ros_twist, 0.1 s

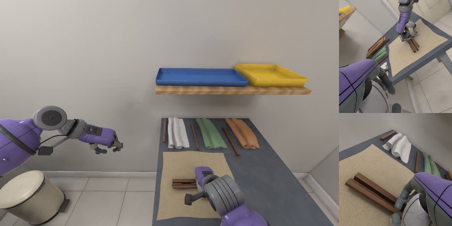R 428 -114 6, 0 0 -100, 100 0 0, 1, tips 17 35 106, 19 57 107, 7 44 64, -10 42 58. L 504 227 127, 17 0 -99, -16 99 -3, 10, tips 18 -29 107, 18 -65 108, 6 -43 75, -10 -40 66. Base. Head 0 36. Camera 183 0 542, 81 0 -58, 0 -100 0

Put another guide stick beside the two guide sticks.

right_twist: {linear: {x: 0.000, y: 0.000, z: 0.000}, angular: {x: 0.00, y: 0.00, z: 0.00}}
right_gripper: {position: 0.005}
right_thumb: {thumb_x: 0.000, thumb_y: -0.007, thumb_z: -0.011}
right_index: {index_x: 0.000, index_y: 0.000, index_z: 0.000}
right_middle: {middle_x: 0.000, middle_y: 0.000, middle_z: 0.000}
right_ring: {ring_x: 0.000, ring_y: 0.000, ring_z: 0.000}
left_twist: {linear: {x: 0.000, y: 0.000, z: 0.000}, angular: {x: 0.00, y: 0.00, z: 0.00}}
left_gripper: {position: 0.010}
left_thumb: {thumb_x: 0.000, thumb_y: 0.000, thumb_z: 0.000}
left_index: {index_x: 0.000, index_y: 0.000, index_z: 0.000}
left_middle: {middle_x: 0.000, middle_y: 0.000, middle_z: 0.000}
left_ring: {ring_x: 0.000, ring_y: 0.000, ring_z: 0.000}
cmd_vel: {linear: {x: 0.000, y: 0.000}, angular: {z: 0.00}}
head: {pan: 0.00, tilt: 0.00}
